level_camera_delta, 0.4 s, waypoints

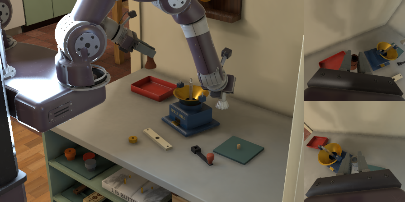R 217 704 1456, 28 58 77, 94 0 -34, 22. L -14 690 1746, 83 54 11, 13 0 -99, 22. Base. Camera 896, -1 46 89, 100 2 0

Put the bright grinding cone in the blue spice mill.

R410438612501470500478 L499499500500500500479 B500500500
